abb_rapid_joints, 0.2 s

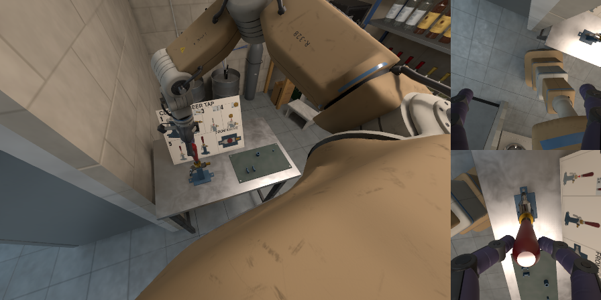R joints 111 10 -132 93 -50 19 -155, 414 -172 262, 0 0 -100, 83 -55 0, 26, tips 0 -21 146, 0 22 147. L joints 159 3 -145 78 -75 75 -132, 373 223 614, 0 0 -100, 0 -100 0, 126, tips 0 75 146, 0 -74 147. Torso joints 726. Base. Head -40 54. Camera 71 -47 735, 44 -38 -81, -65 -76 0
T_ROB_R: MoveAbsJ [111.1,10.2,-132.4,93.1,-50.4,18.7,-154.6], vmax, fine, tool0;
T_ROB_R: g_MoveTo 26.4;
T_ROB_R: Set_thumb [0.0,-21.3,146.4];
T_ROB_R: Set_index [0.0,21.7,147.1];
T_ROB_L: MoveAbsJ [159.3,3.1,-145.4,78.1,-74.8,75.4,-132.3], vmax, fine, tool0;
T_ROB_L: g_MoveTo 126.1;
T_ROB_L: Set_thumb [0.0,74.5,146.0];
T_ROB_L: Set_index [0.0,-74.1,146.5];
Set_torso [725.5];
Set_base [0.0,0.0,0.0];
Set_head [-40.2,54.3];

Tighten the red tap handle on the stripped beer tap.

T_ROB_R: MoveAbsJ [111.1,10.7,-132.2,93.5,-50.2,18.1,-154.2], vmax, fine, tool0;
T_ROB_R: g_MoveTo 10.7;
T_ROB_R: Set_thumb [0.0,-16.2,144.4];
T_ROB_R: Set_index [0.0,14.7,144.1];
Set_base [0.1,0.1,0.0];
